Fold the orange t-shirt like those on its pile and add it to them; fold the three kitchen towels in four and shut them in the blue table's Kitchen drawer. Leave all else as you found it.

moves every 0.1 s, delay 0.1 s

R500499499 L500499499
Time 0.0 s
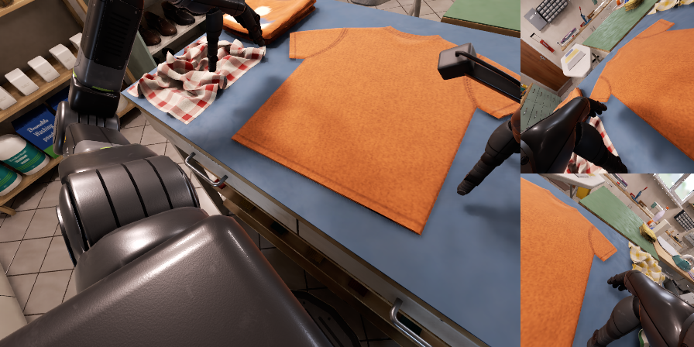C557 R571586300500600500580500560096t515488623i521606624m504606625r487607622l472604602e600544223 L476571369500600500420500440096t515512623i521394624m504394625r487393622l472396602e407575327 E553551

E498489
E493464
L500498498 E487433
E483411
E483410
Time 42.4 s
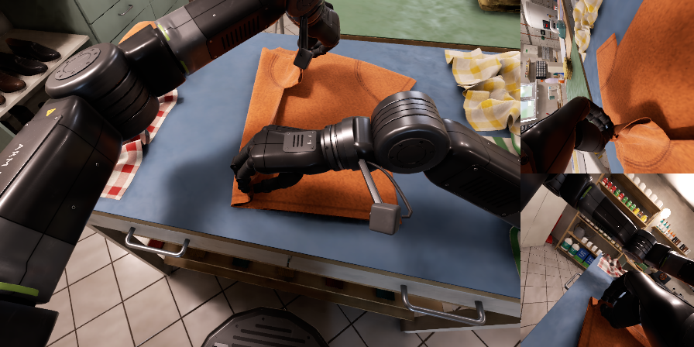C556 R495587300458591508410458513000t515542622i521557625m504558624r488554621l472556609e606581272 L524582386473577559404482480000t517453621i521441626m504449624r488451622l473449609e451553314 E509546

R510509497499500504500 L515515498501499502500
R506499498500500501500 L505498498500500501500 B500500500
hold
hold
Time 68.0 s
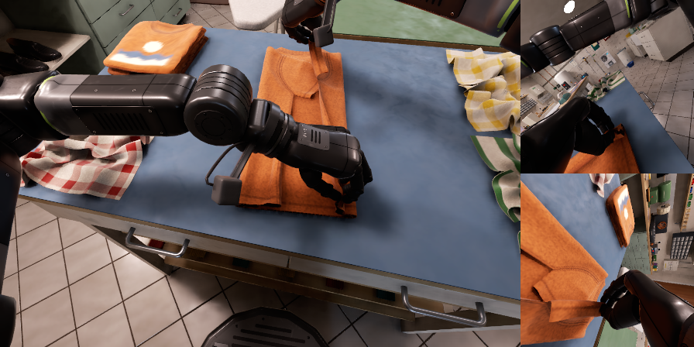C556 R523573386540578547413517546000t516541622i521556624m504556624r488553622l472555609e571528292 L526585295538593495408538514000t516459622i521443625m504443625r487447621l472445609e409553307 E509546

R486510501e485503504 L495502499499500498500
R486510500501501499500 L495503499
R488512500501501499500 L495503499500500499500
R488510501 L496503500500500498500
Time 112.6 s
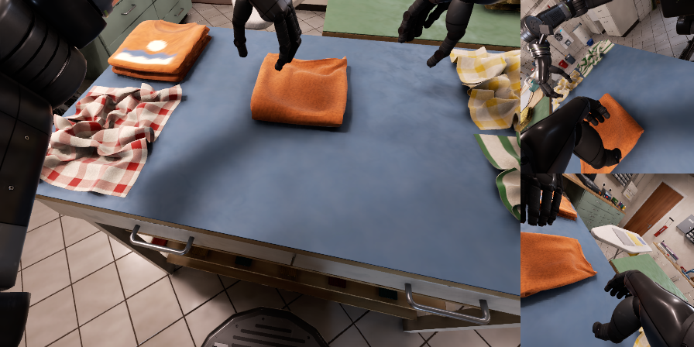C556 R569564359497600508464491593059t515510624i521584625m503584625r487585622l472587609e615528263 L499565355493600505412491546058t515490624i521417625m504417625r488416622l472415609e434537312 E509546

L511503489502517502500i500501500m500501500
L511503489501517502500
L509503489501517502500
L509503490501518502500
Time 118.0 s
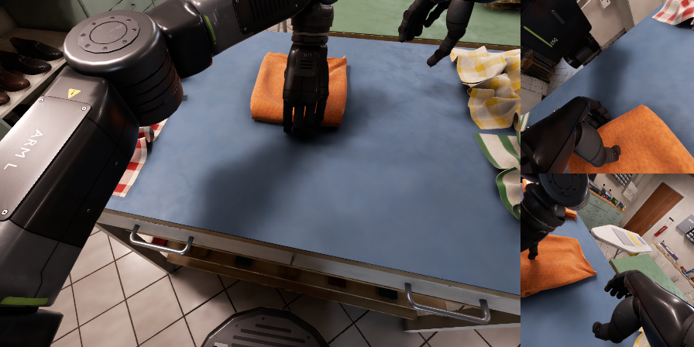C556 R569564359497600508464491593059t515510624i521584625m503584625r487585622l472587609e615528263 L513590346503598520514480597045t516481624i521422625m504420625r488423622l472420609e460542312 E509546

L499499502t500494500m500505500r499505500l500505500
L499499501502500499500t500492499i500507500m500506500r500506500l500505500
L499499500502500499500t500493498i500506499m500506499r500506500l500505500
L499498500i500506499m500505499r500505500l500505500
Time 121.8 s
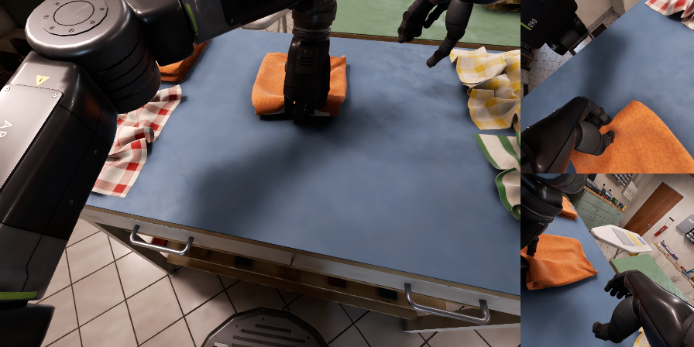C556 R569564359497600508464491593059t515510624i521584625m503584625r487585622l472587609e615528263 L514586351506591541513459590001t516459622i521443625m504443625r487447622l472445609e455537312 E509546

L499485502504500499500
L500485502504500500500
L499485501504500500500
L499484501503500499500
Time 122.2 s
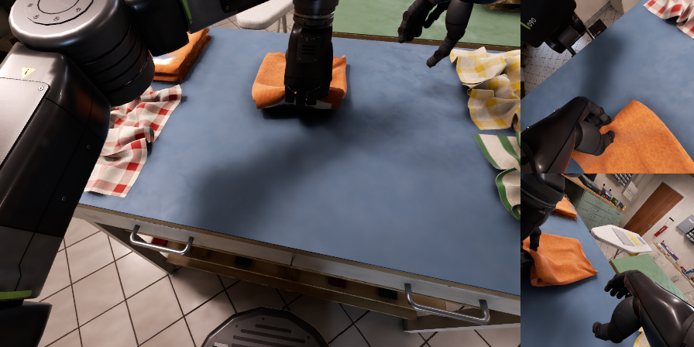C556 R569564359497600508464491593059t515510624i521584625m503584625r487585622l472587609e615528263 L514580352506589546513454588001t516459622i521443625m504443625r487447622l472446609e454533311 E509546

L499484502503500499500e502490498
L500484503e504489496
L500484502503500500500
L499484503503500500500
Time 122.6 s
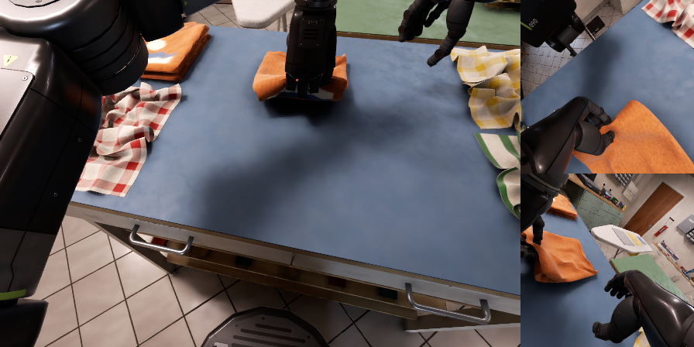C556 R569563358497600508464491593059t515510624i521584625m503584625r487585622l472587609e615527263 L514574353507587549512451586001t516459622i521443625m504443625r487447622l472446609e454529310 E509546

L499483503503500499500
L499483503502500499500
L500483503503500500500
L500484504503500500500
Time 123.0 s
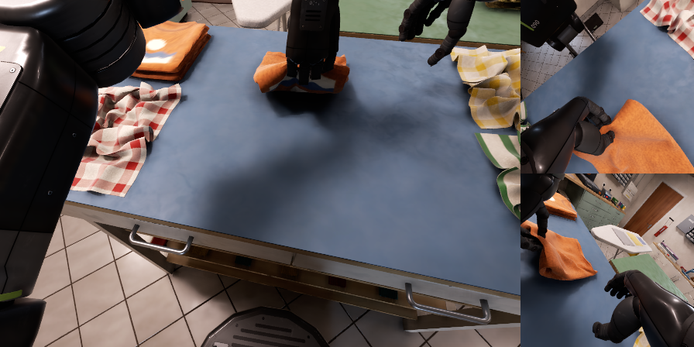C556 R569563358497600508464491593059t515510624i521584625m503584625r487585622l472587609e615527263 L515568355507585552512448584001t516459622i521443625m504443625r487447622l472446609e456526309 E509546

L500485504503500500500
L499489502
Lt501491497
hold
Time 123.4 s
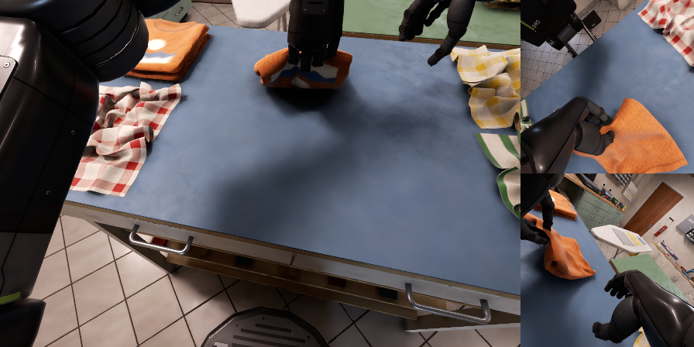C556 R569563358497600508464491593059t515510624i521584625m503584625r487585622l472587609e615527263 L515564357507584554512446583001t516459622i521443625m504443625r487447622l472446609e457524308 E509546

Lm500503499
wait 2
Lr500501500
Li499507498
R499496499 L499496499
R499489498e499504503 L499490498e504504499
R498481498e498504503 L499481497501500499500e506502498
R498474497501500500500e496500503 L498474497t501490497e509496495
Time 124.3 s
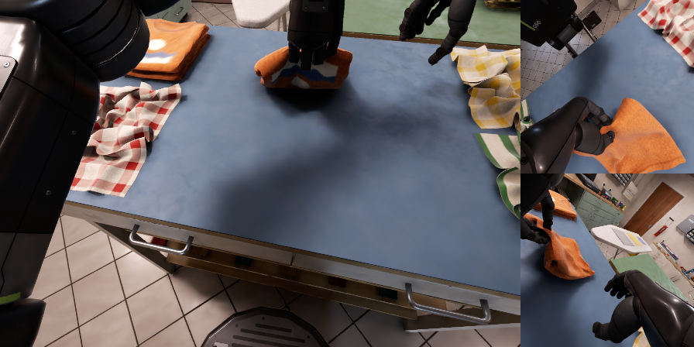C556 R569562359497600508464491593059t515510624i521584625m503584625r487585622l472587609e615530264 L515563357507584554512446583001t516459623i521443625m504443625r487448622l472446609e458526309 E509546

R498470497e494495503 L498470498e513488491
R499469498e492494505 L498470498i500508497m501503499l500501500e516485490
R499472500e491492505 L499473499r500501500e515483490
R499476501e492490503 L499476500t501490496m501504499e513482490
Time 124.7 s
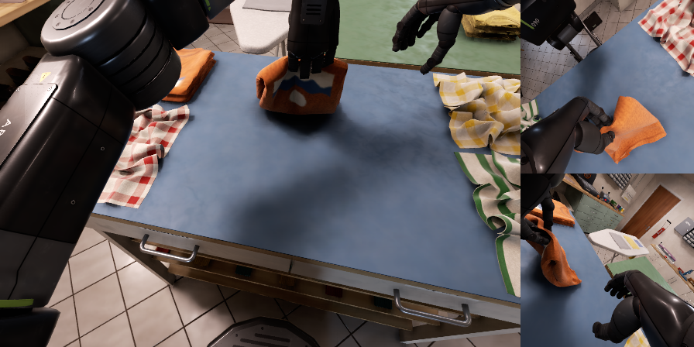C553 R570563365497600509464490593059t515510624i521584625m503584625r487585622l472587609e614539272 L516563364508584554512445583000t516459623i521443625m504443625r487448622l472446609e463533312 E509546

R498479500e493490502 L499479500i499508497e512482490
R499480499e493489501 L499480499e511482491
R499478499e493487501 L499478498e511479490
R499477499e492486502 L498477498e512478489
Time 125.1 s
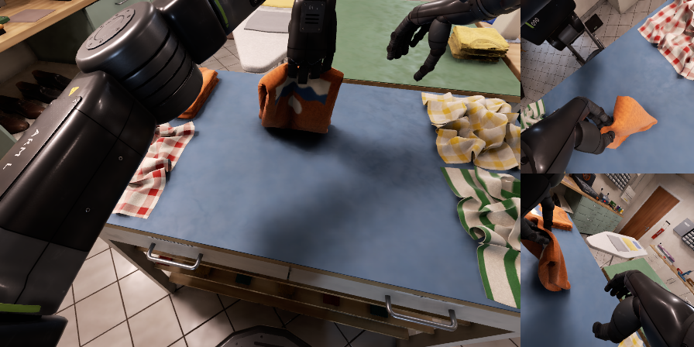C551 R571564370497600509464490593059t515510624i521584625m503584625r487585622l472587609e612544277 L517565368508584554512445583000t516459623i521443625m504444625r487448622l472446609e468535313 E509546

R498475499e490487503 L498475499e514475488
R499476500e490488504 L498476500e515475488
R498479500e490490504 L499479499e515476489
R499485500e491493503 L499485499e512480491
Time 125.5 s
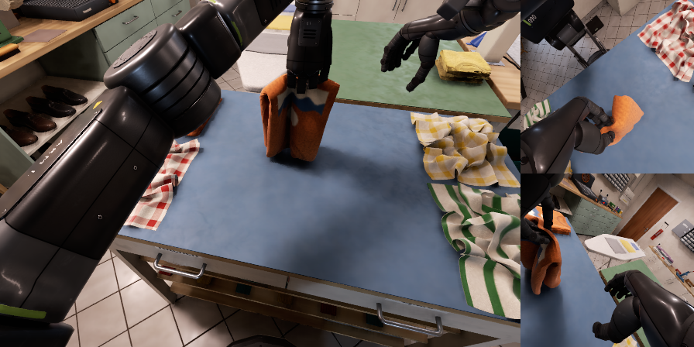C549 R571567375497600509464490593059t515510624i521584625m503584625r487585622l472587609e609550282 L518567373508584554512445583000t516459623i521443625m504444625r487448622l472446609e473537314 E509546

R498491500499500500500e492500503 L499491499500500500500e509488495
R499497500e493505505 L498497499e507497496
Le504501498
hold
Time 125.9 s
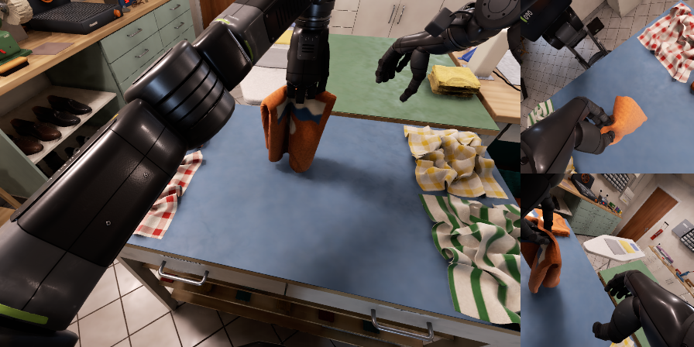C548 R572570377496600508464492593059t515510624i521584625m503584625r487585622l472587609e607557285 L518570375508584554512446583000t516459623i521443625m504444625r487448622l472446609e475540314 E509546

hold
hold
hold
hold
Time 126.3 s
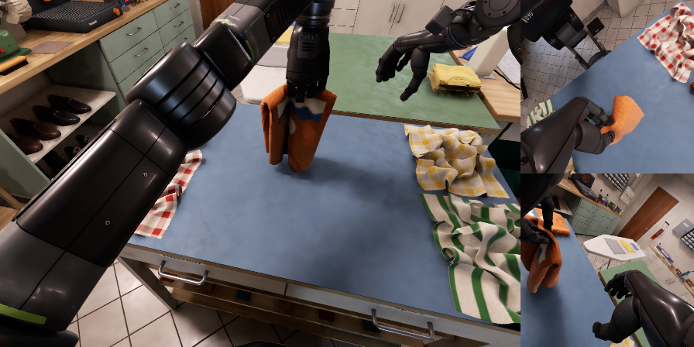C548 R572569377497600508464491593059t515510624i521584625m503584625r487585622l472587609e607556285 L518570375508584554512446583000t516459623i521443625m504444625r487448622l472446609e475540314 E509546

hold
hold
hold
hold
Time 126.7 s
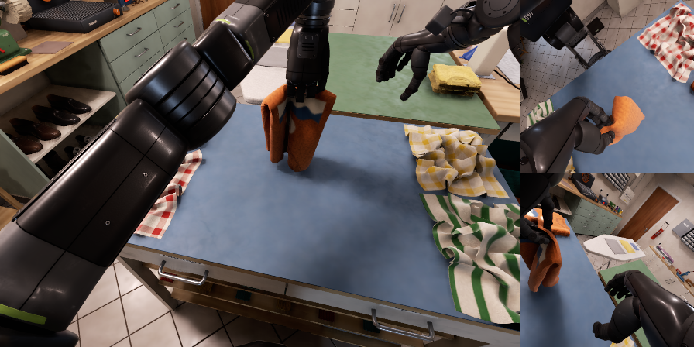C548 R572570377497600508464491593059t515510624i521584625m503584625r487585622l472587609e607556285 L518570375508584554512446583000t516459623i521443625m504444625r487448622l472446609e475540314 E509546

hold
hold
hold
hold
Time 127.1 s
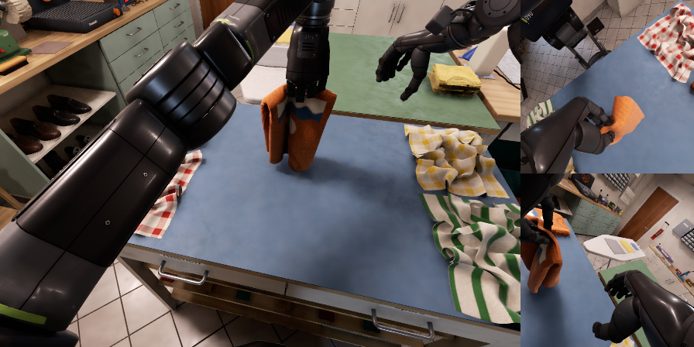C548 R572569377497600508464491593059t515510624i521584625m503584625r487585622l472587609e607556285 L518570375508584554512446583000t516459623i521443625m504444625r487448622l472446609e475540314 E509546

hold
hold
hold
hold
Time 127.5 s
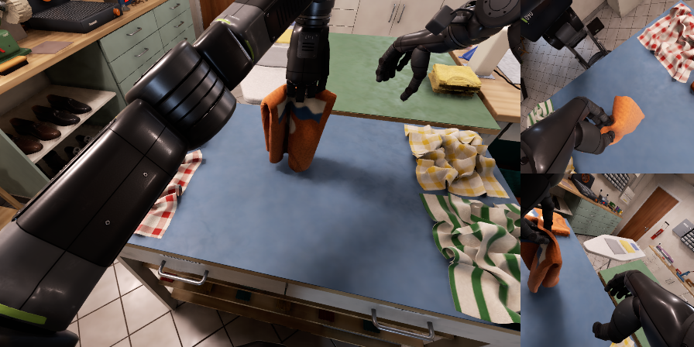C548 R572569377497600508464491593059t515510624i521584625m503584625r487585622l472587609e607556285 L518570375508584554512446583000t516459623i521443625m504444625r487448622l472446609e475540314 E509546

hold
hold
hold
hold
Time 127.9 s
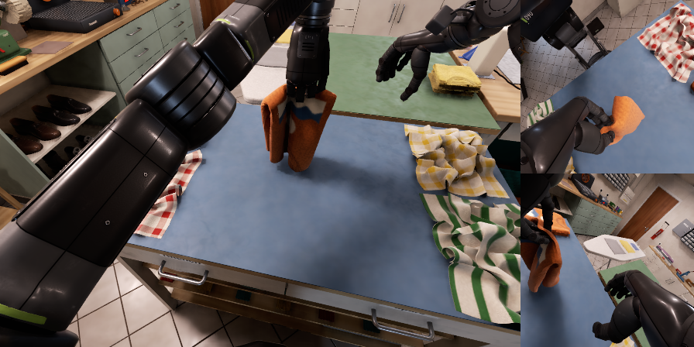C548 R572569377497600508464491593059t515510624i521584625m503584625r487585622l472587609e607556285 L518570375508584554512446583000t516459623i521443625m504444625r487448622l472446609e475540314 E509546

hold
hold
hold
hold
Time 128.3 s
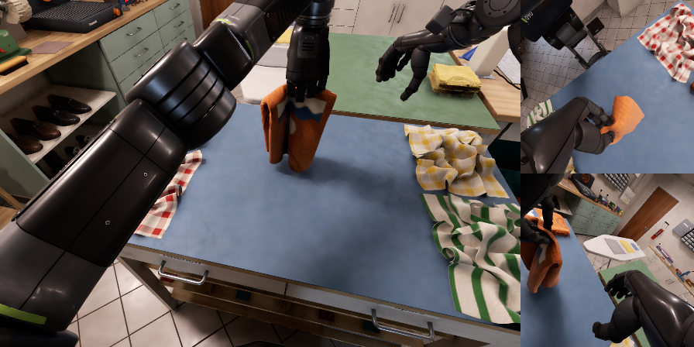C548 R572569377497600508464491593059t515510624i521584625m503584625r487585622l472587609e607556285 L518570375508584554512446583000t516459623i521443625m504444625r487448622l472446609e475540314 E509546

hold
hold
hold
hold
L495498494500495500500e489501504
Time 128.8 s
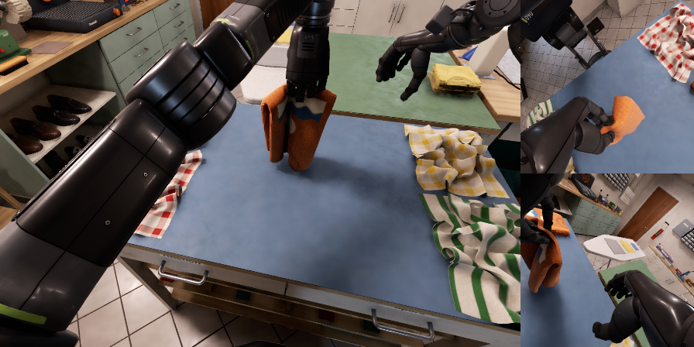C548 R572569377497600508464491593059t515510624i521584625m503584625r487585622l472587609e607556285 L518570375508584554512446583000t516459623i521443625m504444625r487448622l472446609e475540314 E509546

L491499489500490500500e478505509
L488500486500488500500e473507511
L488500486499488499500e478506509
L489500487499487500500e481504505
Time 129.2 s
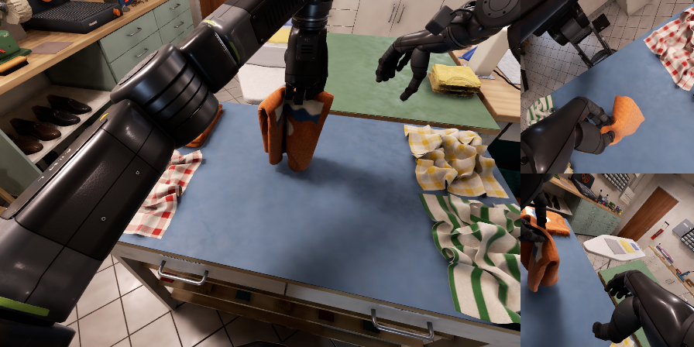C548 R572570377497600508464491593059t515510624i521584625m503584625r487585622l472587609e607557285 L515570372501584555502445584000t516459623i521443625m504444625r487448622l472446609e466543318 E509546

L491500488499487500500e482500503
L492499489500488500500e484498503
L491499490500488499500e485497504
L492499491499488499500e487495502
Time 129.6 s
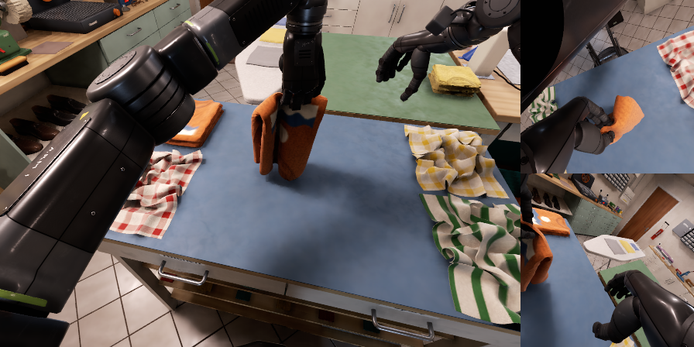C548 R572570377497600508464491593059t515510624i521584625m503584625r487585622l472587609e607556285 L512570368492584554488446583000t515459623i521443625m504444625r487448622l472446609e459542320 E509546

L493499492499487500500e489493500
L495498493499487500500e492492499
L496499494499487500500e494492500
Re499498501 L497498496498487498500e495491499
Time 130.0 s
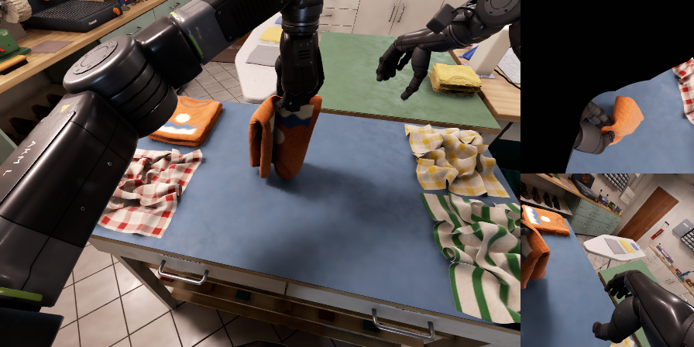C548 R572569377497600508464491593059t515510624i521584625m503584625r487585622l472587609e608556285 L509570365483585551473447580000t515459623i521443625m504444625r487448622l472446609e455539320 E509546

L497499497497486496500e496491500
L497499498496485495500
L497498499496484495500e496497500
L498498498496484495500
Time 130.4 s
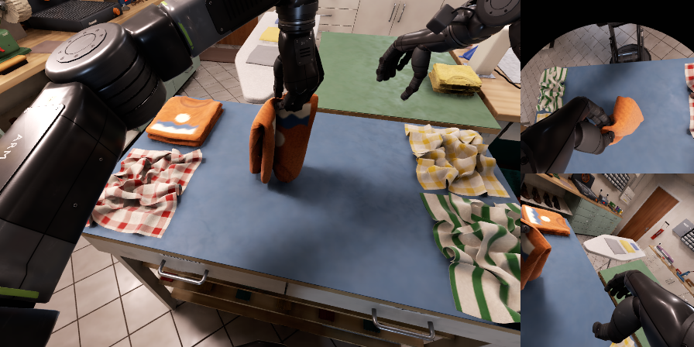C548 R572569377497600508464491593059t515510624i521584625m503584625r487585622l472587609e608556285 L508570364478587543456451575000t515459623i521443625m504444625r487448622l472446609e453536320 E509546

L498498498496484495500
L498499497496485495500
L498498499496485496500
L498498499497485496500
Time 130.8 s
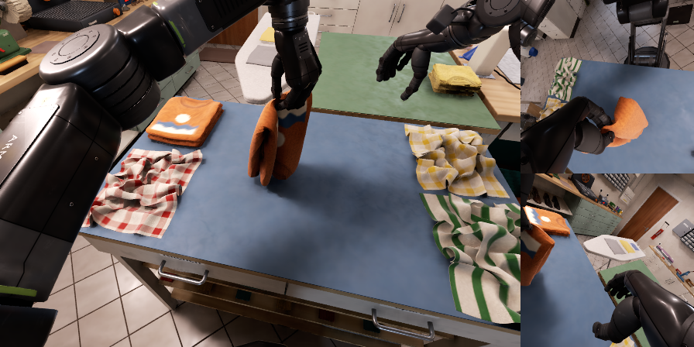C548 R572569377497600508464491593059t515510624i521584625m503584625r487585622l472587609e608556285 L508570363475591533438459567000t515459623i521443625m504443625r487448622l472446609e451538320 E509546

L498498499497484496500
L497499498496484495500
L498499498496484495500
L497498499496485495500
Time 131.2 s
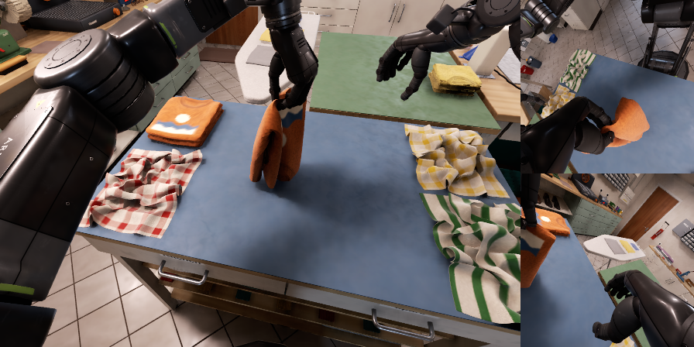C548 R572569377497600508464491593059t515510624i521584625m503584625r487585622l472587609e608556285 L508570363474594523423466554000t515458623i521443625m504443625r487448622l472446609e447540321 E509546

L498498499496485495500
L498498500496485496500e490501499
L498499500496484496500
L498498500497484496500
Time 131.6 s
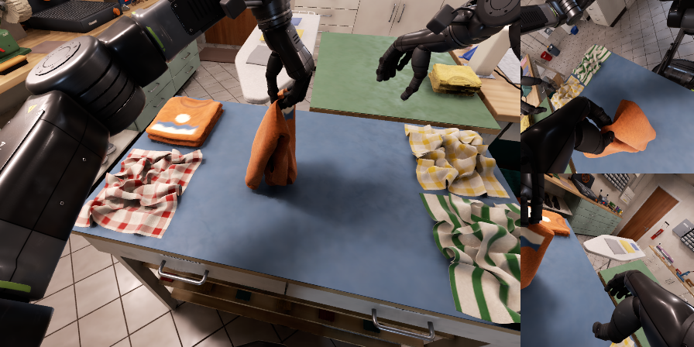C548 R572569377497600508464491593059t515510624i521584625m503584625r487585622l472587609e608556285 L508570363476596512411473538000t515458623i521443625m504443625r487448622l472446609e444540321 E509546

L497499499497485495500
L498498500498485494500
L498499501500486493500
L498499503501486493500
